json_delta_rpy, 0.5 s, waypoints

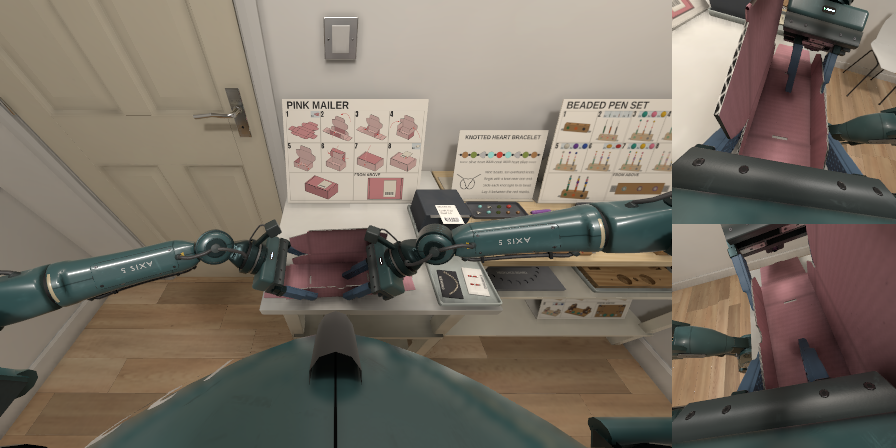R 363 -30 17, -1 72 -70, 100 0 0, 40. L 384 57 25, 6 -81 -58, -100 -5 -2, 92. Base. Head 0 46. Camera 109 0 477, 70 0 -72, 0 -100 0

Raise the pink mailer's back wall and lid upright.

{"right": {"position": {"x": -0.5, "y": -0.7, "z": -6.3}, "rotation": {"roll": -0.7, "pitch": 1.0, "yaw": -0.2}, "grip": 0.36}, "left": {"position": {"x": 1.4, "y": -0.2, "z": -11.2}, "rotation": {"roll": 0.6, "pitch": 1.0, "yaw": -0.3}, "grip": 0.80}, "base": {"forward": -0.1, "left": 0.1, "turn_left": 0.0}}
